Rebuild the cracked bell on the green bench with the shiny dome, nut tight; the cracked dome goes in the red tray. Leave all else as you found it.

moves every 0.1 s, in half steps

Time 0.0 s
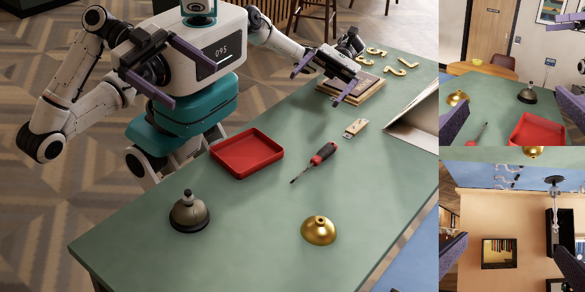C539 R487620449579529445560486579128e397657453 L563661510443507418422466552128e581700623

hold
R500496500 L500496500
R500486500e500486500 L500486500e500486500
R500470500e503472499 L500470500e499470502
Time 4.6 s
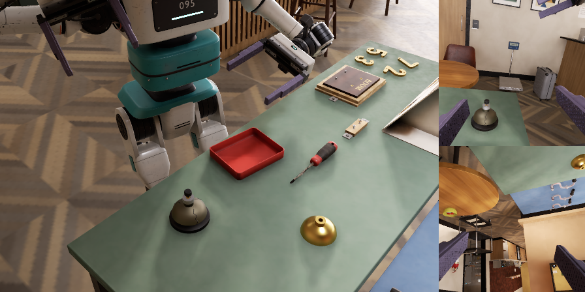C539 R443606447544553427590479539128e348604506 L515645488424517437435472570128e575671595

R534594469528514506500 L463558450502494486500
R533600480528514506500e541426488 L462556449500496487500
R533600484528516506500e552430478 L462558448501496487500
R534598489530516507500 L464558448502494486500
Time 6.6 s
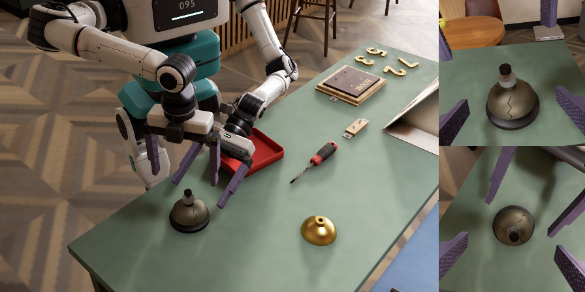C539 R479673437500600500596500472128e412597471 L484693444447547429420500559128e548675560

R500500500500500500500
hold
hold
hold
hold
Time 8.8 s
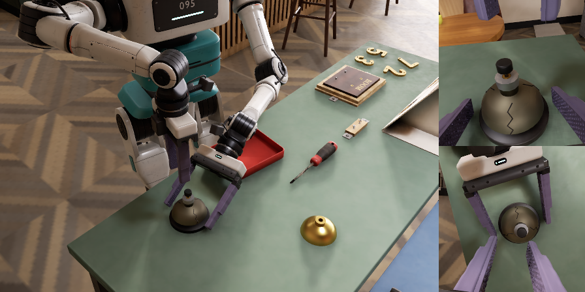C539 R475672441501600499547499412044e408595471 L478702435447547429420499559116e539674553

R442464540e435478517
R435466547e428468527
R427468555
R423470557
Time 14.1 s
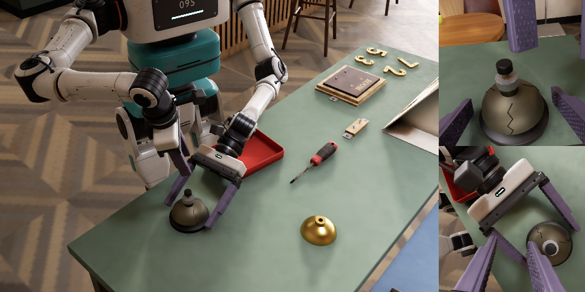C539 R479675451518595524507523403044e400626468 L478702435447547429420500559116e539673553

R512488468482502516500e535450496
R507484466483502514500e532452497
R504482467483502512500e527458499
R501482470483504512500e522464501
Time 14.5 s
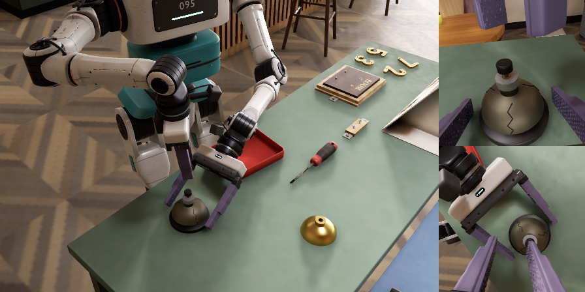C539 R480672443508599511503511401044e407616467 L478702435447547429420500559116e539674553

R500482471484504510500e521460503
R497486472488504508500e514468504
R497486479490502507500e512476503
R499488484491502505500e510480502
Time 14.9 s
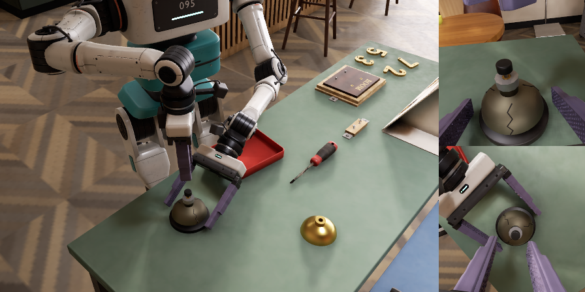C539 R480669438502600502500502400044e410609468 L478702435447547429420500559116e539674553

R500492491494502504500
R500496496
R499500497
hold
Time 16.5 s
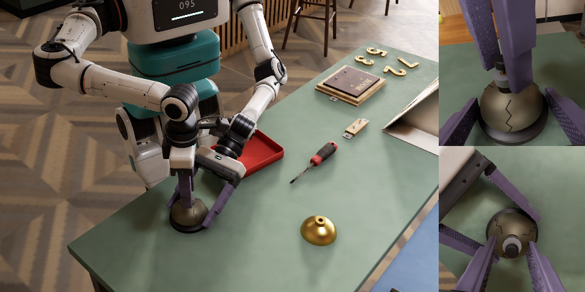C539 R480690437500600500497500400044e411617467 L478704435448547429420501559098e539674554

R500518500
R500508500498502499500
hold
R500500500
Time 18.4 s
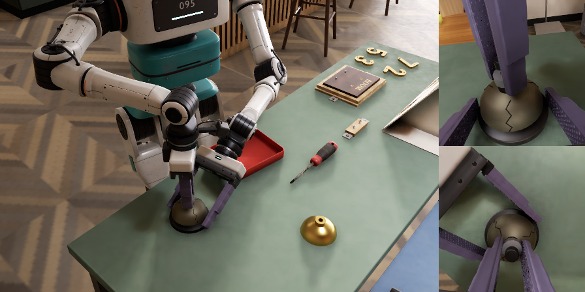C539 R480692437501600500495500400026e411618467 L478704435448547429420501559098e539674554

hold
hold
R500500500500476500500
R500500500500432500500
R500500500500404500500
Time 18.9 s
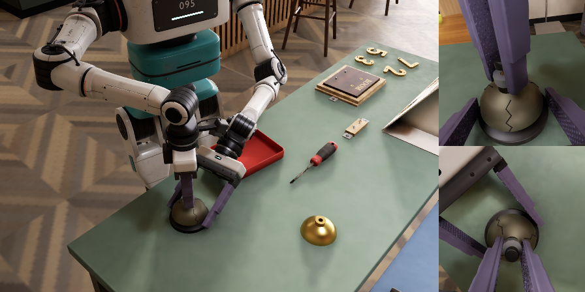C539 R480692437501600500519500402026e411618467 L478704435448547429420501559098e539674554

R500500500500396500500
R500500500500394500500
R500500500498394499500
R500500500498394499500e503496499
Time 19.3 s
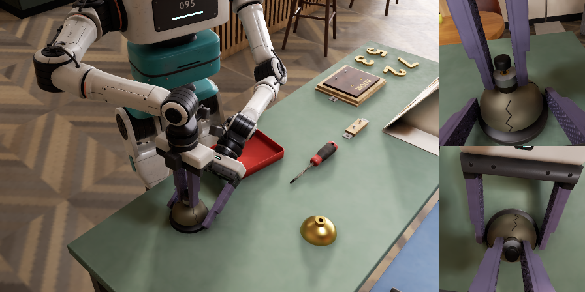C539 R480692437501600500584499445026e411619467 L478704435448547429420501559098e539674554

R500500500498394499500
R500500500498394499500
R500500500498394499500
R499500502500394500500
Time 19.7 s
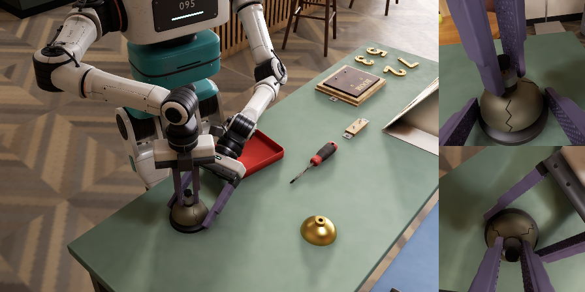C539 R480692437501600500597499522025e410619467 L478704435448547429420501559098e539674554

R499500502500394500500
R499500502500394500500
R499500502499394502500
R500500500497394501500
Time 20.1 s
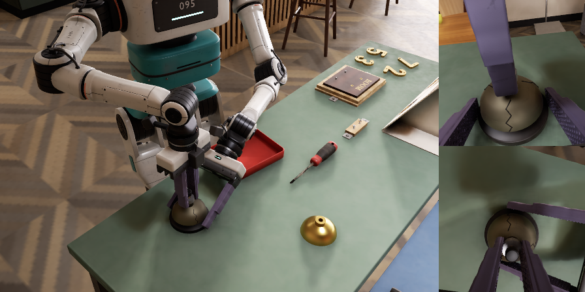C539 R480692437501600500551500586025e411620467 L478704435448547429420501559098e539674554

R500500500498394499500e503496499
R500500500498394499500
R500500500498394499500
R500500500498394499500
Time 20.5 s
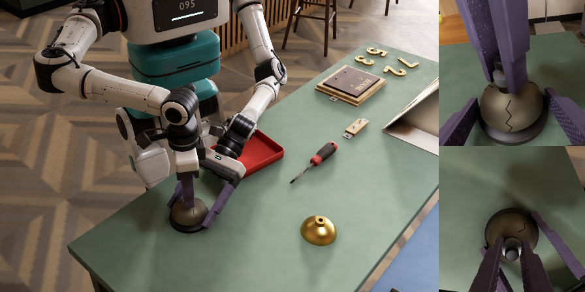C539 R480692437501600500474500596025e411620467 L478704435448547429420501559098e539674554

R500500500498394499500
R500500500498396499500
R500500500498396499500
R500500500498394499500
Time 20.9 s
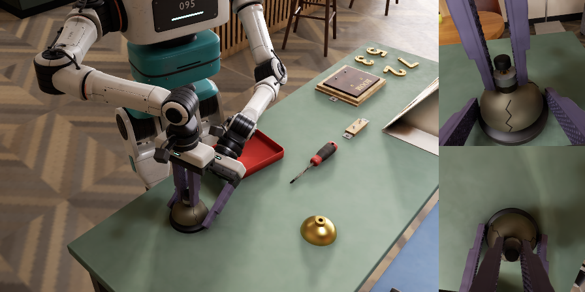C539 R480692437500600501413500549025e411620467 L478704435448547429420501559098e539674554

R501500498498394499500
R501500498498394499500e497494501
R501500498498394499500
R501500498498394499500
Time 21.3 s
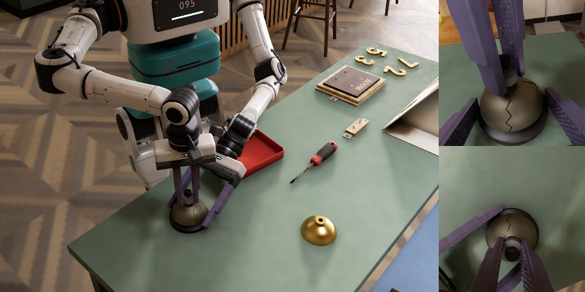C539 R480692437500600500404500470025e411620467 L478704435448547429420501560098e539674554

R501500498499394497500
R502500501499414497512
R502500501498450499500
R502500501498480499500
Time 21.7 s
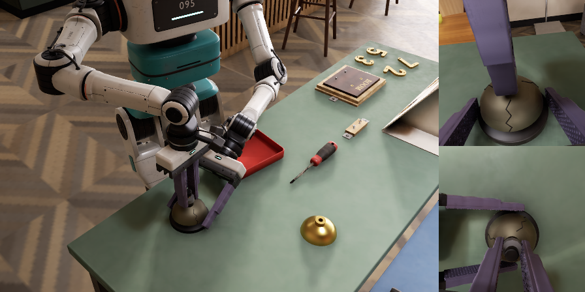C539 R480692437500600500439500421025e411621467 L478704435448547429420501559098e539674554

hold
L500498500
R498500499500500500500
hold
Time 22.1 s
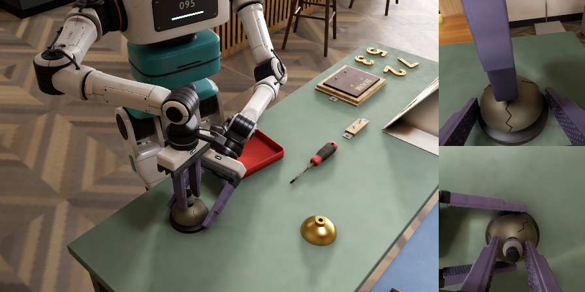C539 R480692437501600500441500419037e411621467 L478704435448547429419501559098e539674554

hold
hold
R500498500500546500500
R500498500500592500500
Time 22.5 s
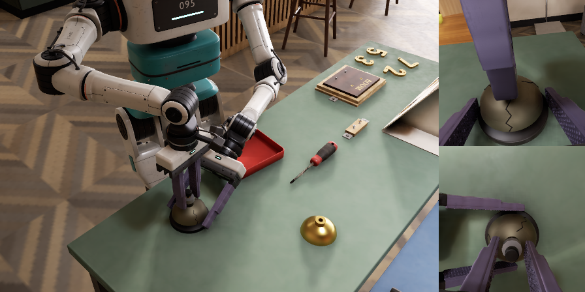C539 R480692437501600500430500428037e410621467 L478704435448547429419501559098e539674554

R502500501500608500500
R502500501501610498500e500496500
R500500500501610498500
R498500499503610499500
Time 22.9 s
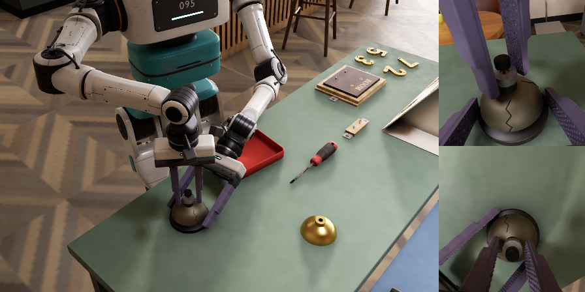C539 R480692437501600499400501503037e410620467 L478704435448547429419501559098e539674554

R500500500502610501500
R500500500500610500500
R500500500500610500500
R499500502501610498500e503492499
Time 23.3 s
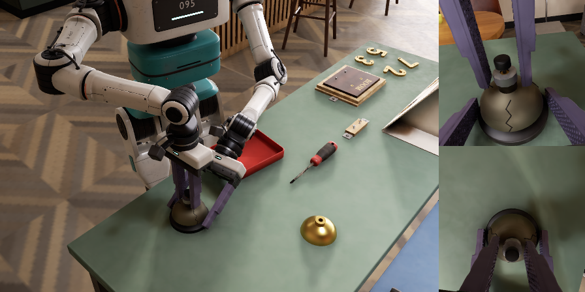C539 R480692437500600500435501576037e411620467 L478704435448547429420501559098e539674554

R501500503501610498500
R500498500500610500500
R500498500500610500500
R500500500501610498500
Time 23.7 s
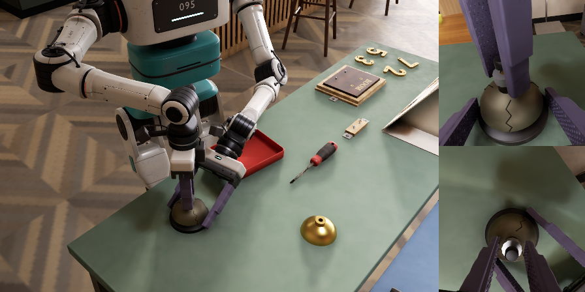C539 R480692437500600499514501599037e411619467 L478704435448547429420501559098e539675554

R500500500501610498500
R500500500502610501500
R500500500502610501500
R500500500500610500500
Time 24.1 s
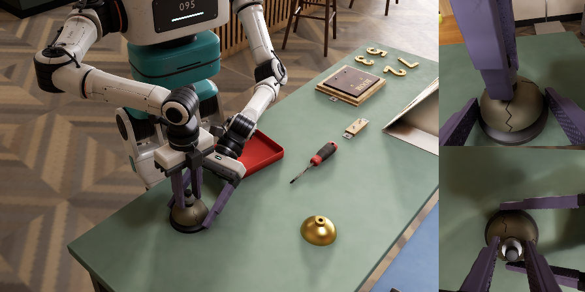C539 R480692437500600500583500556037e411619467 L478704435448547429420501559098e539675554

R500500500500610500500e497492501
R500498500500608500500
R502498501500608500500
R499502502500610500500
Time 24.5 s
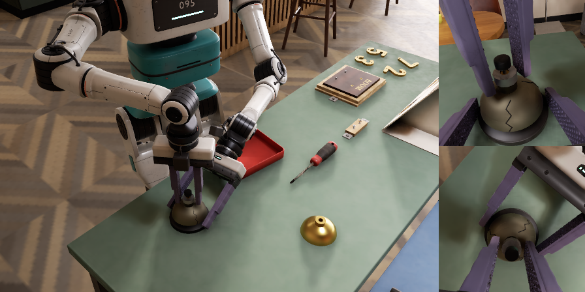C539 R480692437500600500597499477037e411618467 L478704435448547429420501559098e539674554

R499500502501610498500
R500500500501610498500
R500500500502610501500
R500500500502604501463e502492501
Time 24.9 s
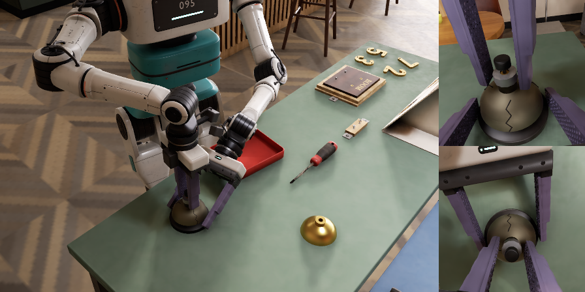C539 R480692437501600500548499412037e411618467 L478704435448547429420501559098e539674554

R500500500500570500500
R500498500500534500500
hold
hold
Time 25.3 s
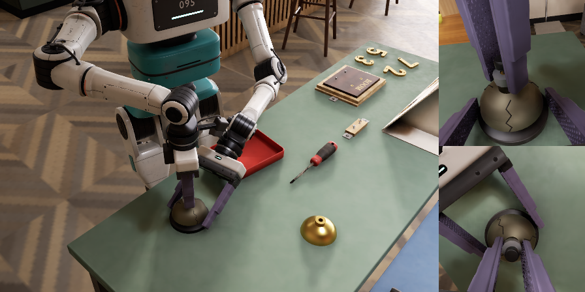C539 R480692437501600500515500401025e411617467 L478704435448547429420501559098e538674554

R500500500500500500500
hold
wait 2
R500500500500454500500
R500500500500408500500
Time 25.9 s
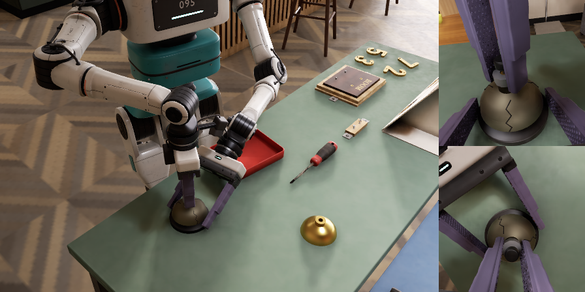C539 R480692437501600500529500404025e411618467 L478704435448547429420501559098e538674554

R500500500500392500500
R500500500498390499500
R500500500498390499500
R500500500498390499500
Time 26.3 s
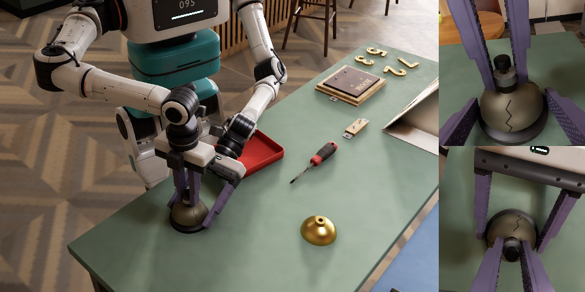C539 R480692437501600500590500456025e411619467 L478704435448547429420501559098e538674554

R500500500498390499500
R500500500498390499500
R500500500498390499500
R500500500498390499500e500496500
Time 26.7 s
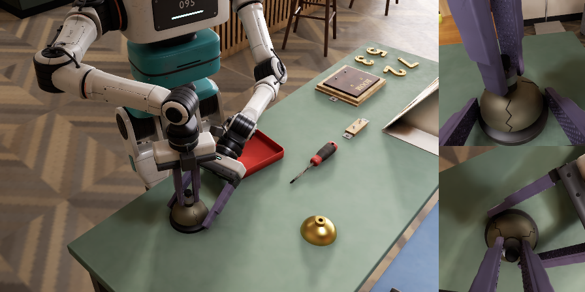C539 R480691437500600500593500538025e411619467 L478704435448547429420501559098e538674554

R500500500498390499500
R500500500498390499500
R502500501498390499500
R502500501498390499500
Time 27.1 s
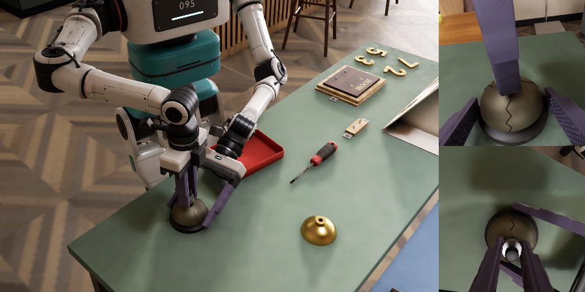C539 R480691437500600500534500594025e411619467 L478704435448547429420501559098e539674554

R502500501498390499500
R502500501498388499500
R502500501498388499500
R502500501498390499500
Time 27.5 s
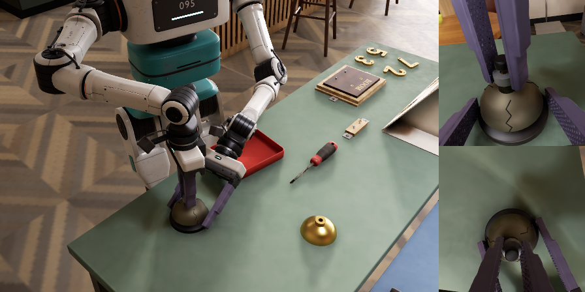C539 R480691437500600500453500588025e411620467 L478704435448547429419501559098e539674554

R502500501498390499500e500494500
R502500501498390499500
R502500501498390499500
R502500501500390500500
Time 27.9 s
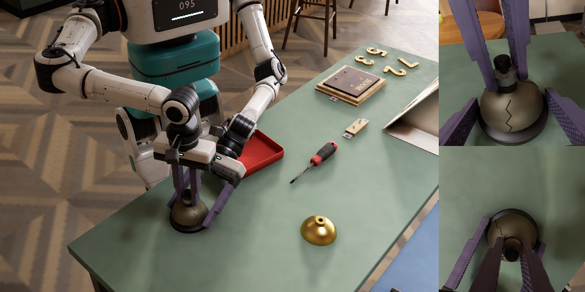C539 R480691437500600500403500524025e411620467 L478704435448547429419501559098e539674554

R502500501500390500500
R501500503498390499500
R499500502498390499500
R499500502500396500512
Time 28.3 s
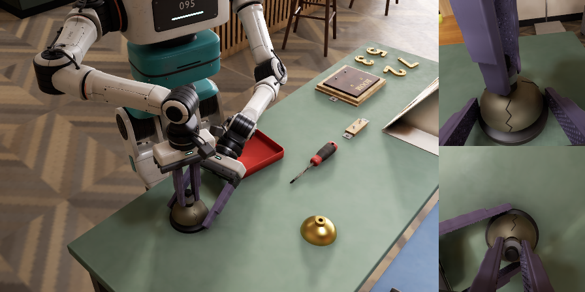C539 R480691437500600499417500444025e411620467 L478704435448547429419501559098e539674554

R500500500500430500500
R500500500500466500500
hold
R499500502500498500500
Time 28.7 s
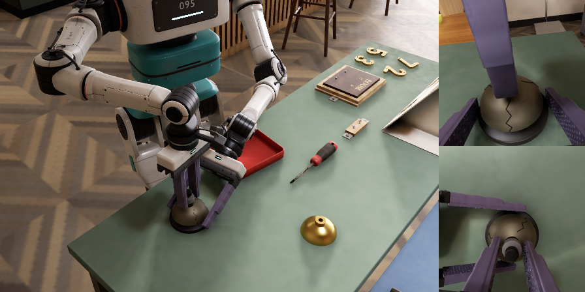C539 R480691437500600500441500419037e411621467 L478704435448548429420501559098e539674554

hold
hold
hold
hold
R501500498500546500500
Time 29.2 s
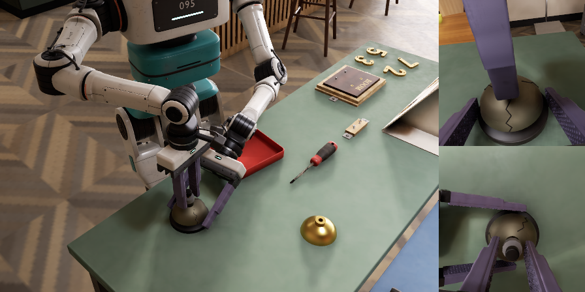C539 R480691437500600500437500422037e411621467 L478704435448548429420501559098e539674554

R500500500500594500500e500496500
R500500500500610500500
R500498500501610498500
R500500500501610498500
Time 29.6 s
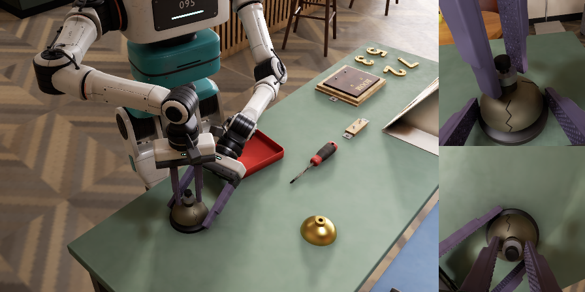C539 R480691437501600500400501493037e410620467 L478704435448548429420501559098e538674554

R500500500500610500500
R500500500502610501500e502492501 Le500502500
R500500500503610499500
R500498500501608498500
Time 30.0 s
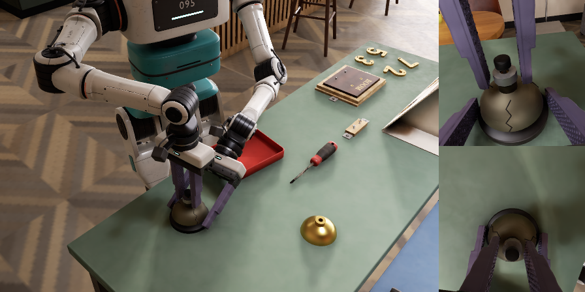C539 R480691437501600500428500569037e411620467 L478704435448548429420501559098e538674554

R499500502500608500500
R499500502500610500500
R500500500500610500500
R500500500500610500500
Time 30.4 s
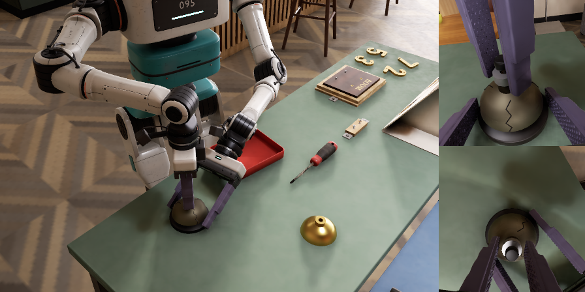C539 R480691437500600499503501600037e410620467 L478704435448548429420501559098e538674554

R500500500503610499500
R500500500501610498500e500492500
R500500500500610500500
R501498503500610500500
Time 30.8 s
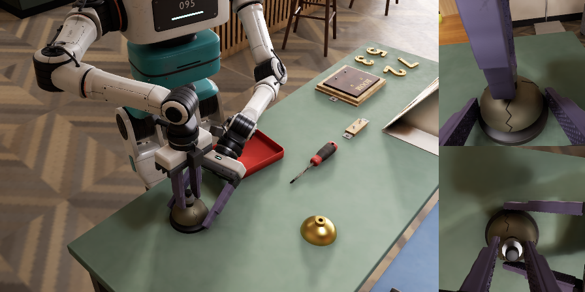C539 R480691437501600500576500565037e411619467 L478704435448548429420501559098e539674554

R501498503500610500500
R500498500500610500500
R500500500501610498500
R500500500501610498500
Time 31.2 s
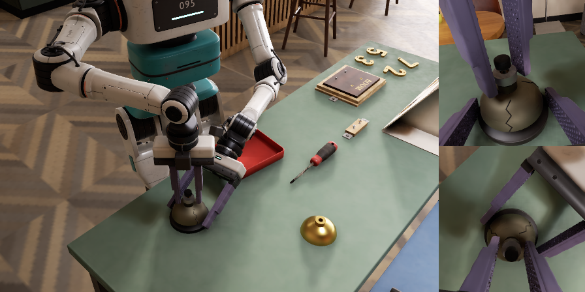C539 R480691437501600500599499487037e410619467 L478704435448548429420501559098e539674554

R500500500502610501500
R500500500502610501500e502492501
R500500500500610500500
R500498500500608500500
